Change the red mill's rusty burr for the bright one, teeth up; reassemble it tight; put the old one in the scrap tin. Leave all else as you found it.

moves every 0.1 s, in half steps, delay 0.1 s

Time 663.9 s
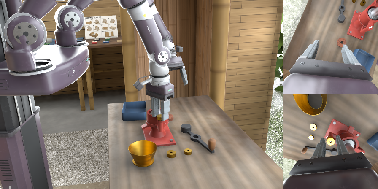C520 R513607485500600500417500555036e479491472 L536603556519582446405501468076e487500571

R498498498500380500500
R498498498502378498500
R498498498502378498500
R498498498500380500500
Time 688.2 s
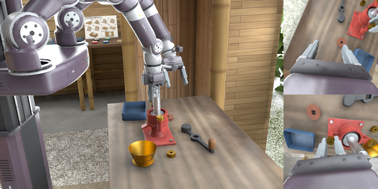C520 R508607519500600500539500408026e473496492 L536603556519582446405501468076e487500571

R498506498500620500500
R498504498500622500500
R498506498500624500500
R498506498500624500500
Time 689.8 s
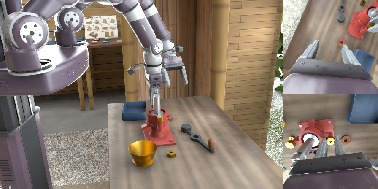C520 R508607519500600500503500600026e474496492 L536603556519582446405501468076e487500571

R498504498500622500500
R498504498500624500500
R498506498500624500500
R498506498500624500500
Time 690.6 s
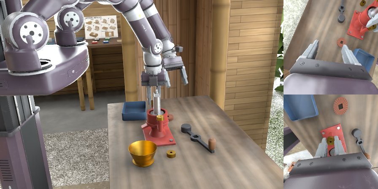C520 R508607519500600500599500487026e474496492 L536603556519582446405501468076e487500571

R498504498500574500500
R498504498500530500500
hold
hold
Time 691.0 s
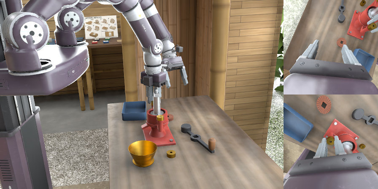C520 R508607519500600500578500437026e474496492 L536603556519582446405501468076e487500571

R498498498
hold
hold
hold
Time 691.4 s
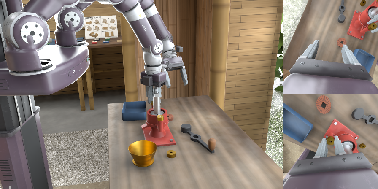C520 R508607519500600500578500437026e473496492 L536603556519582446405501468076e487500571

R498502498500452500510
R498504498500402500500
R498502498500380500500
R498500498500380500500
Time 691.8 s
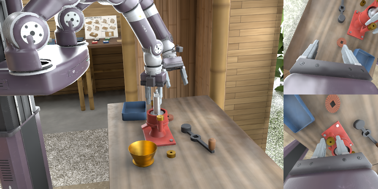C520 R508608519500600500599500488036e474497492 L536603556519582446405501468076e487500571

R498498498500380500500
R498498498502380500500
R498498498502380500500
R498498496500378500500
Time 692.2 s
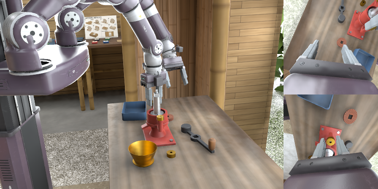C520 R508608519500600500580500561036e474497492 L536603556519582446405501468076e487500571

R498498498500378500500
R498496500500380500500
R496498498502380500500
R496498498502380500500
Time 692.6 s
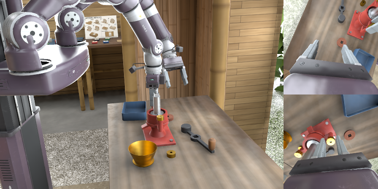C520 R508608519500600500503500600036e474497492 L536603556519582446405501468076e487500571

R498498498500380500500
R500496498500380498500
R498498498500378500500
R498498498500378500500
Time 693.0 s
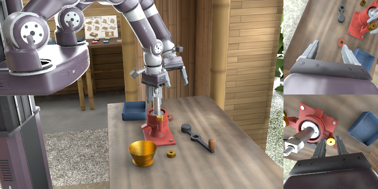C520 R508607519500600500425500566036e474496492 L536603556519582446405501468076e487500571

R498498498500378500500
R498498498502380500500
R498498498502380500500
R498498498500380498500
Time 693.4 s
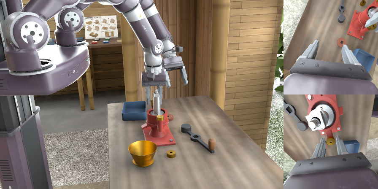C520 R508607519499600500401500484036e474496492 L536603556519582446405501468076e487500571

R498498498500380498500
R498496498500380500500
R498496498502378500500
R498498498502378500500
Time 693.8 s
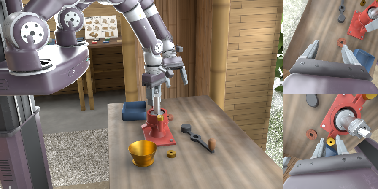C520 R508607519500600500460500408036e474496492 L536603556519582446405501468076e487500571

R498498498500380500500
R498498498500396500477
R498498500502478500500
R498498498500566500500
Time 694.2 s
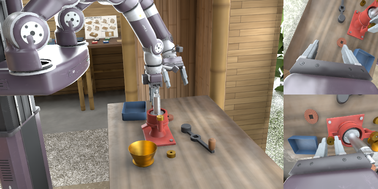C520 R508607519500600500519500402026e474496492 L536603557519582446405501468076e487500571

R498498498500612500500
R498498498500620500500
R498498498500622500500
R498498498500622500500
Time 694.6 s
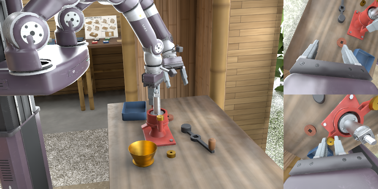C520 R508607519500600500439500421026e474496492 L536603556519582446405501468076e487500571

R498498498498620500500
R498498498498620500500
R498498498500620500500
R498498498500622500500
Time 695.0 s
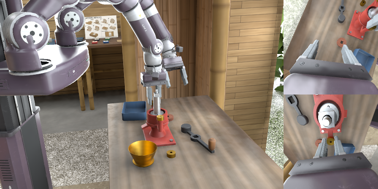C520 R508607519500600500401500486026e473496492 L536603556519582446405501468076e487500571

R498498498500620500500
R498498498500620500500
R498498498500620502500
R498498498500622502500
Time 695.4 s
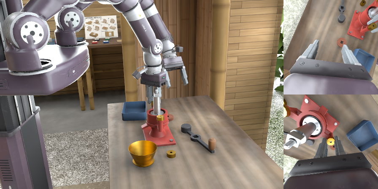C520 R508607519500600500434500575026e473496492 L536603556519582446405501468076e487500571

R500498498500622500500
R500498498500620500500
R500498498500620500500
R500498498500620500500
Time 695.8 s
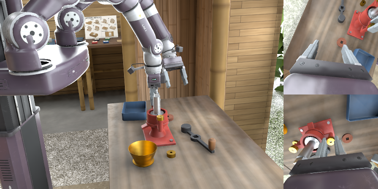C520 R508607519500600500516500599026e474496492 L536603556519582446405501468076e487500571

R500498498500622500500
R500498498500622500500
R500498496498622500500
R498498496498620500500
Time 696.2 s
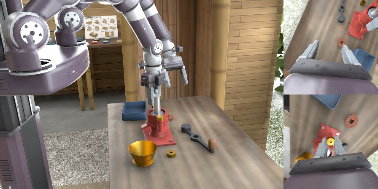C520 R508607519500600500587500550026e474496492 L536603556519582446405501468076e487500571

R498498496500620500500
R498498496500620502500
R498498496500620502500
R498498496498614500500
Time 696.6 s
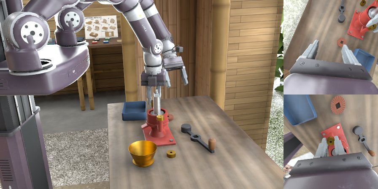C520 R508607519500600501597500475026e474496492 L536603557519582446405501468076e487500571

R498498496498572500500
R498498496500528500500
hold
hold
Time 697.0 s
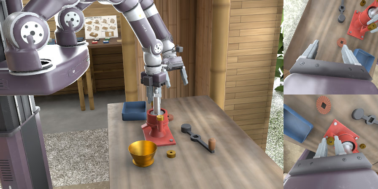C520 R508607519500600500577500436026e474496492 L536603557519582446405501468076e487500571

R498498496500450500510
R498498496500400500500
R498498498500378500500
R498498500500378500500
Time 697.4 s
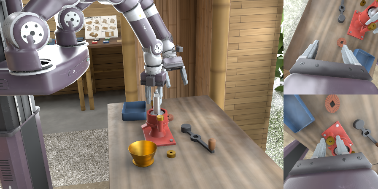C520 R509607519500600500599500488036e474496492 L536603556519582446405501468076e487500571

R496498500500378500500
R496498498500380500500
R498500498502380500500
R498500498502380500500
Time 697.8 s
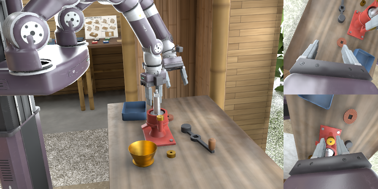C520 R508607519500600500572500569036e474496492 L536603556519582446405501468076e487500571

R498498498500380500500
R498498498500380500500
R498498498500378500500
R498498498500378500500
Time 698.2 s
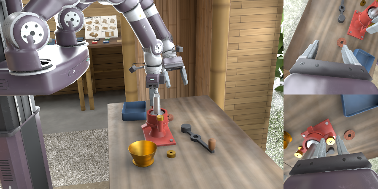C520 R508607519500600500503500600036e474496492 L536603556519582446405501468076e487500571

R498498498500380500500
R498498498502380500500
R498498498502380500500
R498498498500378500500
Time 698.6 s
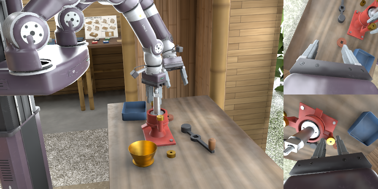C520 R508607519500600500425499566036e474496492 L536603556519582446405501468076e487500571

R498498498500380498500
R496498498502380498500
R496498498500380500500
R498498498500378500500
